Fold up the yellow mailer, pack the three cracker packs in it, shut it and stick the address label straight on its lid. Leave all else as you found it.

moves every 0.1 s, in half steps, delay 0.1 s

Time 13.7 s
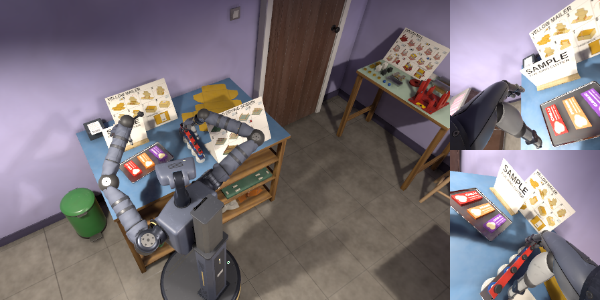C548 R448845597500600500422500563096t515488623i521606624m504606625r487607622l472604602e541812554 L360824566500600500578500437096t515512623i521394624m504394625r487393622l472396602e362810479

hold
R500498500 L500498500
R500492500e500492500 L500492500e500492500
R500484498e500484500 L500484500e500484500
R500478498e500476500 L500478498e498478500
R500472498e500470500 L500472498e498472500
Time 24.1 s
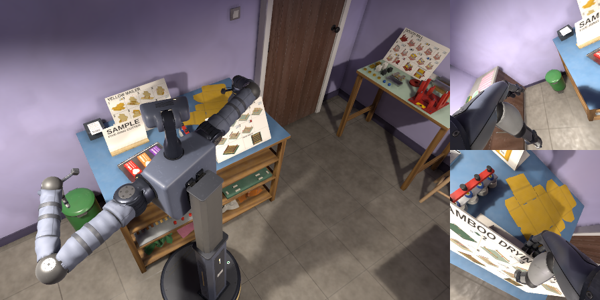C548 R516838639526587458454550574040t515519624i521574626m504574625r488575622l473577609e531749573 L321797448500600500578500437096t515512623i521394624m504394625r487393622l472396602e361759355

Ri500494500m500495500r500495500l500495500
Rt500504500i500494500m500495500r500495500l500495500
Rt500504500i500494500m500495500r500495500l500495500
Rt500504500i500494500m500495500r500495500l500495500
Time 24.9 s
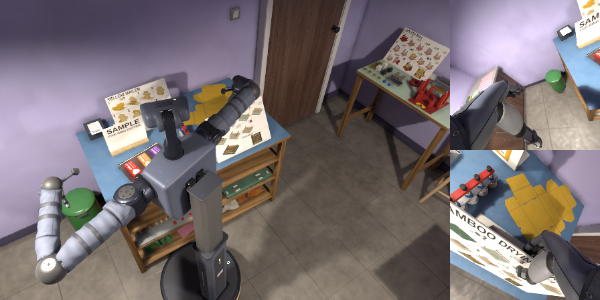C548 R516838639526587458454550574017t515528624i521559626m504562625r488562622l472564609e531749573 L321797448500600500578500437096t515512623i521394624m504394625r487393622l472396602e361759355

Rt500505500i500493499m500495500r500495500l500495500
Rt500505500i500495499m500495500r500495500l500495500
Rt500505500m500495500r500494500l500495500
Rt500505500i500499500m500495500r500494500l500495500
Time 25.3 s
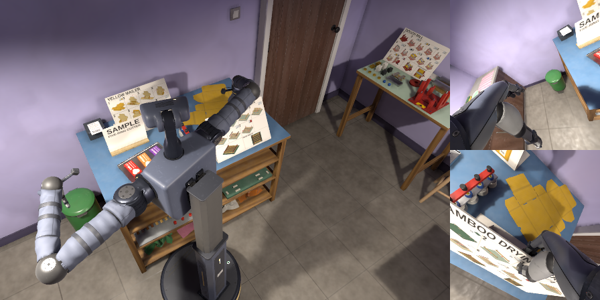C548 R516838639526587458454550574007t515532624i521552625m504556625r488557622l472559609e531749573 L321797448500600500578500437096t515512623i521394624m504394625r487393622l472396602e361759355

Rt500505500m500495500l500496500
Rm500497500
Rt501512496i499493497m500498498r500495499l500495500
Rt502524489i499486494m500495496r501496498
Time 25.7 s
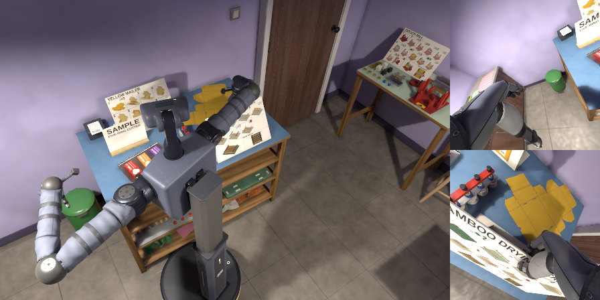C548 R516838639526587458454550574001t515536625i521552626m504552626r487552622l472553609e531749573 L320797448500600500578500437096t515512623i521394624m504394625r487393622l472396602e361759355

Rt504533483i498481491m501492495r501494497
Rr501494497l501498499
Rt504533483i497482491m501491496r501495498l501497499
Rm500492496
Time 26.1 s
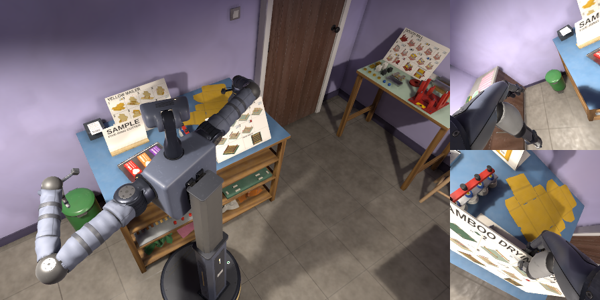C548 R516838639526587458454550573000t516538624i522550625m505551625r487550622l472550609e531749573 L321797448500600500578500437096t515512623i521394624m504394625r487393622l472396602e361759355

Rl501498499
Rl502498499
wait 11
R500492500
R500478500
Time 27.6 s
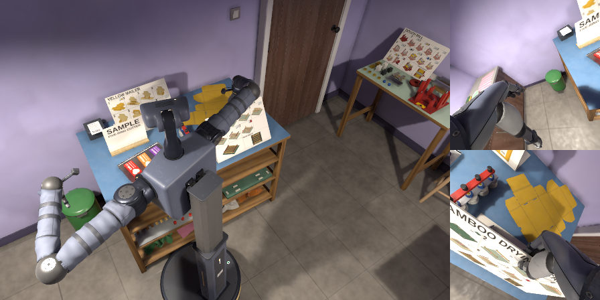C548 R516838639526587458454550573000t516538624i521550625m504551625r488550622l472550609e531749573 L321797448500600500578500437096t515512623i521394624m504394625r487393622l472396602e361759355

R500466500
R500462500t504532484i498480490l499500500
R500468500
Rm500493497l499500500
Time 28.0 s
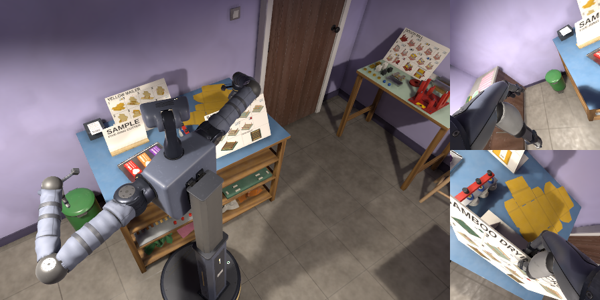C548 R516831639526587458454550574000t516538624i522551625m504550624r488549621l472549609e532745572 L321797448500600500578500437096t515512623i521394624m504394625r487393622l472396602e361759355

hold
R500498500
hold
hold
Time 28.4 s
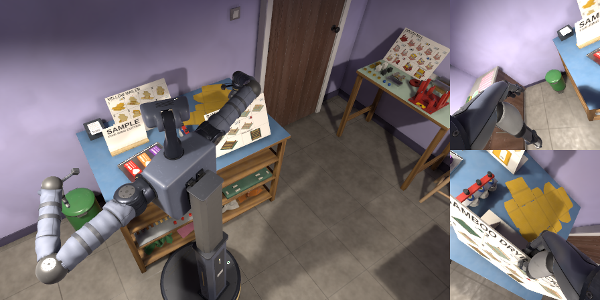C548 R516831639526587458454550574000t516538624i522551625m504550625r488549621l472548609e532745572 L321797448500600500578500437096t515512623i521394624m504394625r487393622l472396602e361759355

hold
R499496496
L500500498
hold
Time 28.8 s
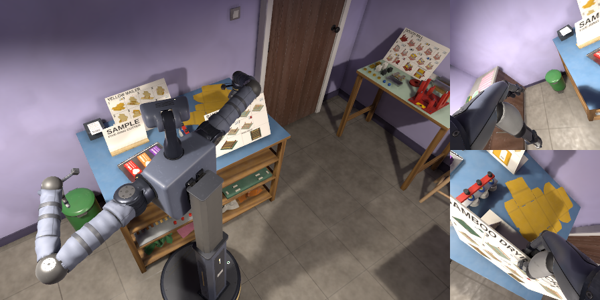C548 R516831639526587458454550574000t516538624i522551625m504550625r488549621l472548609e532744572 L321797448500600500578500437096t515512623i521394624m504394625r487393622l472396602e361759355

hold
hold
Re506510499
Re511518496
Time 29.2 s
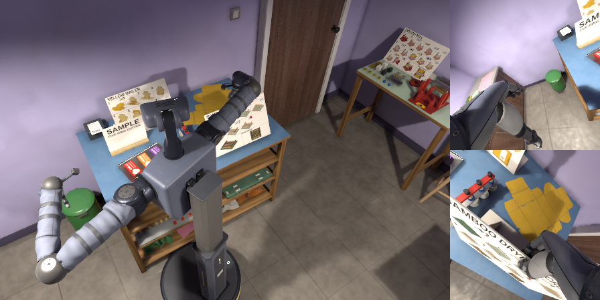C548 R516831639526587458454550574000t516538624i522551625m504550625r488549621l472548609e532745572 L320797448500600500578500437096t515512623i521394624m504394625r487393622l472396602e361759355

Re511520496
Re509518496
Re511520494
hold
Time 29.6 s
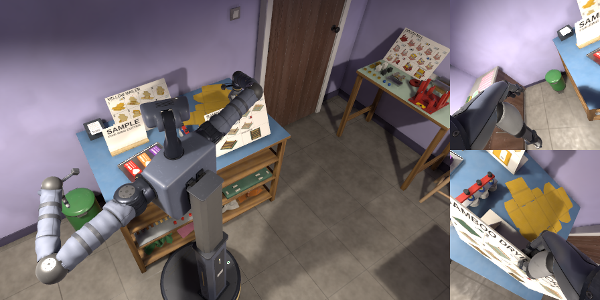C548 R516831639526587458454550574000t516538624i522551625m504550625r488549621l472548609e535749570 L321796448500600500578500437096t515512623i521394624m504394625r487393622l472396602e361759355

Re507518496
R500496498498500498500
R498496500e504518499
Re505518497
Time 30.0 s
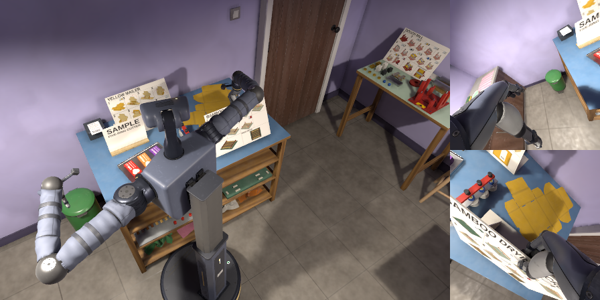C548 R516830639527586457454550573000t516538624i522551625m504550625r488549621l472548609e536752570 L321797448500600500578500437096t515512623i521394624m504394625r487393622l472396602e361759355

hold
Rt502532484r500498499l501499500e504510497
R500496498e507516494
R505468495498496502500
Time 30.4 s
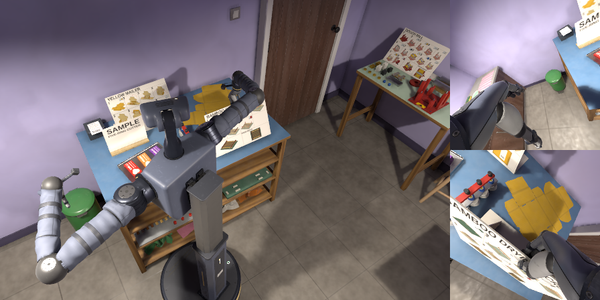C548 R516830639526587457454550574000t516538624i522551625m504550625r488549621l473548609e537755569 L321797448500600500578500437096t515512623i521394624m504394625r487393622l472396602e361759355

R516432487497490505500
R520410479497490505500
R517404474496492503500
R516400468
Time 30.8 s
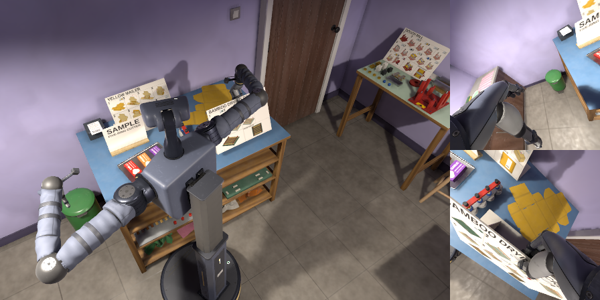C548 R520816636526587458449550570000t516538624i522551625m504550625r488549621l473547609e541753566 L321796448500600500578500437096t515512623i521394624m504394625r487393622l472396602e361759355

R511398465498498500500
R496408452
R480422435
R456446425
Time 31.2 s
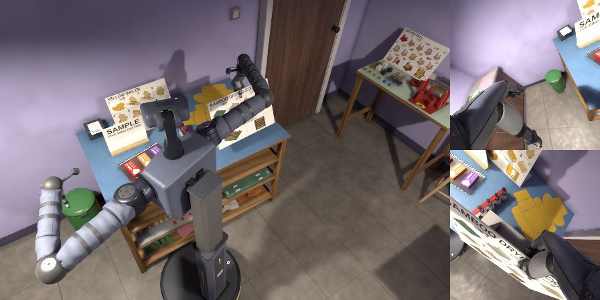C548 R520794624527587458447550569000t516538624i522551625m503550625r488549621l473547609e548747556 L321797448500600500578500437096t515512623i521394624m504394625r487393622l472396602e361759355

R434470426e520492467
R420488429
R415496432498498500500
R411498435
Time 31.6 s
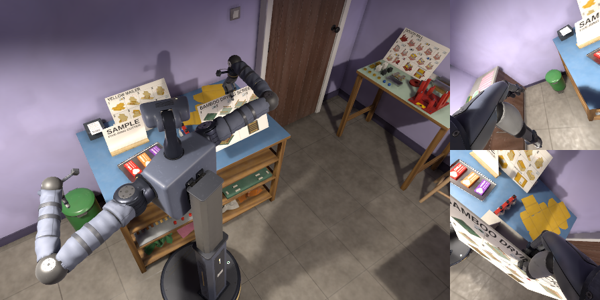C548 R504790608528587458447550568000t516538624i522551625m503550625r488549621l473547609e551745550 L321797448500600500578500437096t515512623i521394624m504394625r487393622l472396602e361759355

R413498434
R413498432
R412498430i497479489
R412496430e484512530
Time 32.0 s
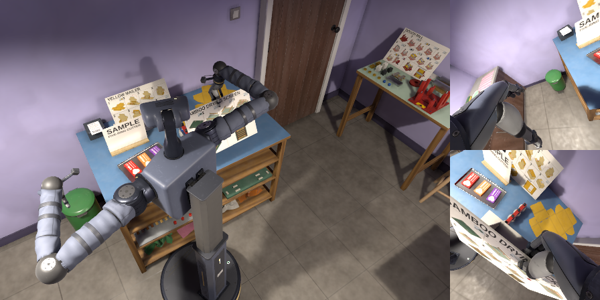C548 R487790596528587458447550568000t516538624i522551625m503550625r488549621l473547609e550745551 L321797448500600500578500437096t515512623i521394624m504394625r487393622l472396602e361759355

R413496432e476520542
R413498434e471522549
R415498434498498500500e457526560
R413498434e442540573
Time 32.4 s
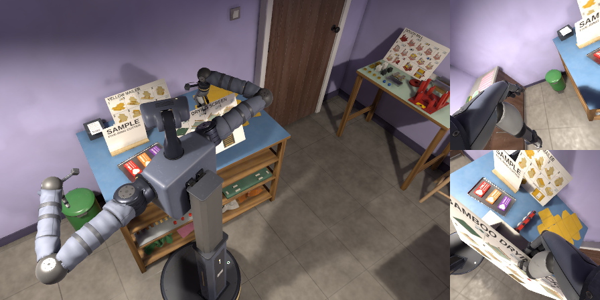C548 R466789579528587458446550568000t516538624i521551625m503550625r488549621l473547609e543749563 L321797448500600500578500437096t515512623i521394624m504394625r487393622l472396602e361759355

R411498437e423554583
R408500439
R406500442
R406500442e368554572
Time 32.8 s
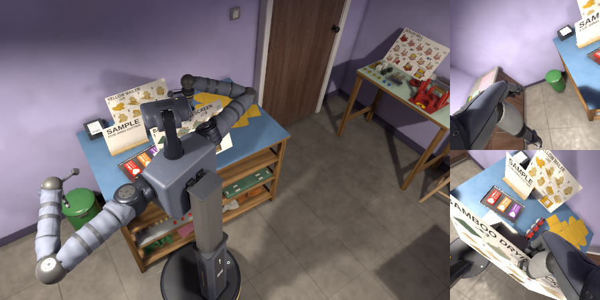C548 R446790565528586458446550567000t516538624i521551625m503550625r488549621l473547609e521763581 L321796448500600500578500437096t515512623i521394624m504394625r487393622l472396602e361759355

R406500442e369528556
R408500439500498500500e372500541
R408500439e377484529
R408500439e386466519
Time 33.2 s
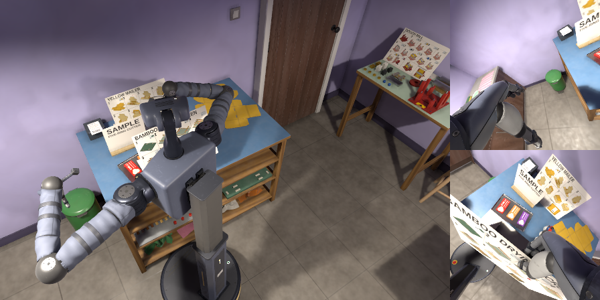C548 R426790552528587459445550567000t516538624i521551625m503550625r488549621l473547609e493765591 L320797448500600500578500437096t515512623i521394624m504394625r487393622l472396602e361759355

R408502441e391456508 Le500502500
R413510444e396470499
R420520449e405490493
R429532451
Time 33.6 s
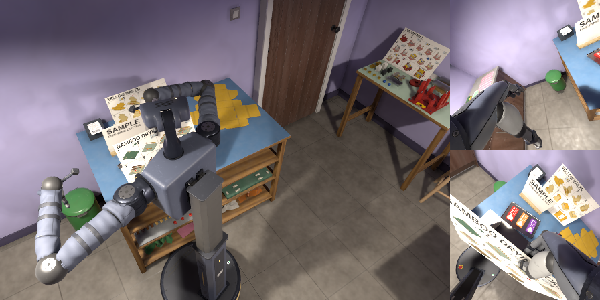C548 R407793540529586459446550567000t516538624i521551625m503550625r488549621l473547609e469758591 L320797448500600500578500437096t515512623i521394624m504394625r487393622l472396602e361759355

R433540454498498502500t501532484i498478489
R445548460
R454556467
R466566474
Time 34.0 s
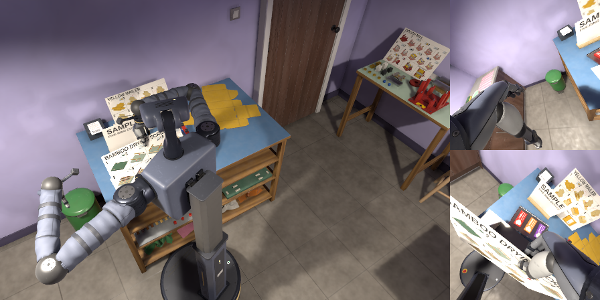C548 R394803531529586459445550566000t515538624i520550625m503550625r488549621l473547609e454763587 L320797448500600500578500437096t515512623i521394624m504394625r487393622l472396602e361759355

R478572482
R488572490
R493568495
R498564498
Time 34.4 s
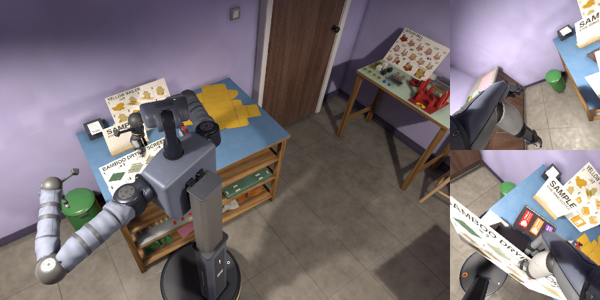C548 R390819528528586458444550566000t515538624i520550625m503550625r488549621l473547609e451772585 L320797448500600500578500437096t515512623i521394624m504394625r487393622l472396602e361759355

R502560500
R502540500r500499500
Re500502498
hold
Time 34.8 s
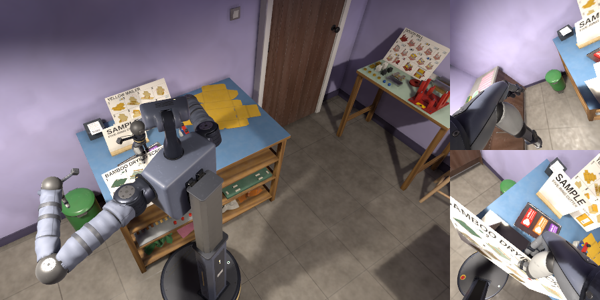C548 R390828528528586458444550566000t515538624i520550625m503550625r488549622l473547609e452777585 L320797448500600500578500437096t515512623i521394624m504394625r487393622l472396602e361759355

hold
hold
hold
hold
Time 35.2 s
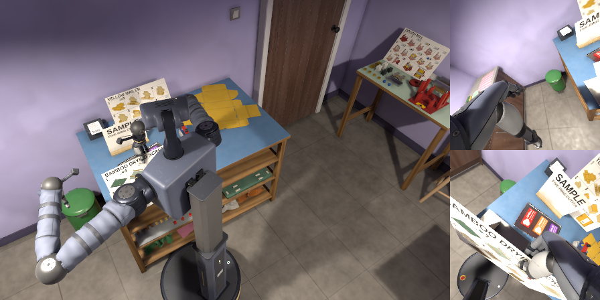C548 R390828528528587459444550566000t515538624i520550625m503550625r487549622l473547609e452776585 L320797448500600500578500437096t515512623i521394624m504394625r487393622l472396602e361759355

R500500502
hold
hold
hold
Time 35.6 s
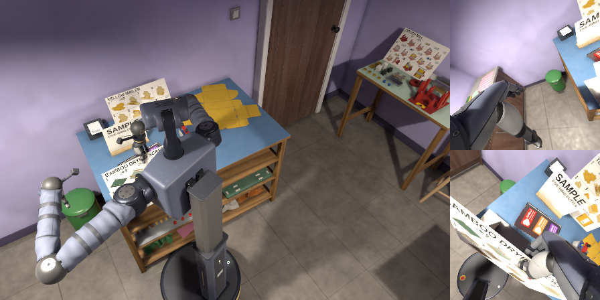C548 R390828528528587458444550566000t515538624i520550625m503550625r487549622l473547609e452776585 L320797448500600500578500437096t515512623i521394624m504394625r487393622l472396602e361759355

R502512500
R502526502
R499530504
R493526507500502500500
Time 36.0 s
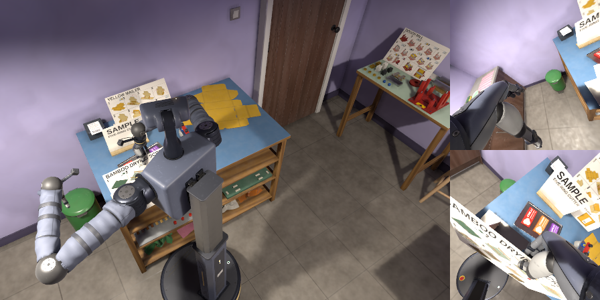C548 R390832529528587458444550566000t515538624i520550625m503550625r487549622l473547609e453778585 L320797448500600500578500437096t515512623i521394624m504394625r487393622l472396602e361759355

R491520514502502498500
R488516519502502498500
R486514521500504498500
R488512519
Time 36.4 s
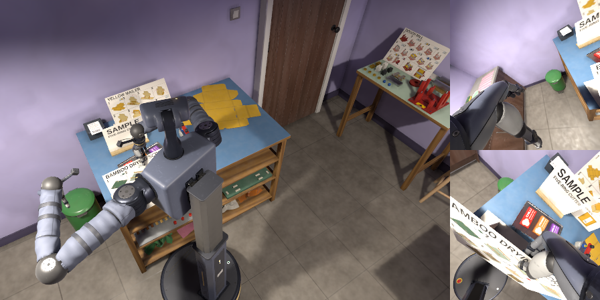C548 R388837533528586458447550568000t515538624i520550625m503550625r487549622l473547609e453780584 L320797448500600500578500437096t515512623i521394624m504394625r487393622l472396602e361759355

R492508512502502500500r500497499
hold
hold
hold
R500498500
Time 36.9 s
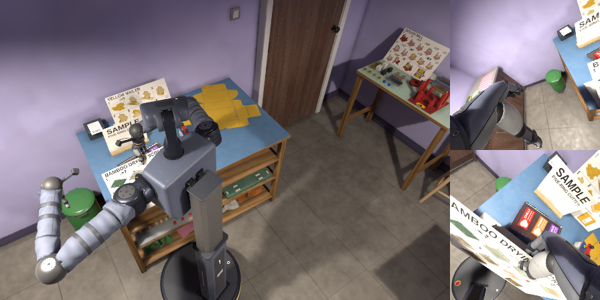C548 R386838534528587459447550569000t515538624i520550625m503550625r487549622l473548609e452780584 L320797448500600500578500437096t515512623i521394624m504394625r487393622l472396602e361759355

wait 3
R500500500t501520492i499487494m501496498r501498499
Rt500504499i500498499m500499500r500499500
Rt500499500i500501500m500501500r500501500l500501500
Rt500498500i501503500m500503500r500503500l500502500
Rt500497500i500504500m500504500l500503500
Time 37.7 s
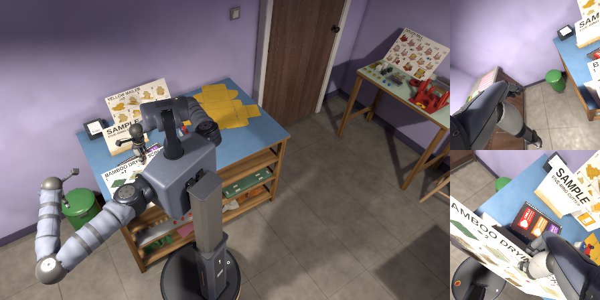C548 R386838534528587459447550569001t515536624i520551625m503551625r487550622l473548609e452780584 L320797448500600500578500437096t515512623i521394624m504394625r487393622l472396602e361759355

Rt500495499i500512501m500507499r500507500l500508500
Rt500487500i500517500m500515500r500517500l499521501
Rt500481500i500516500m500518500r500520500l499526500
Rt500486500i501515499r501514499l500520500
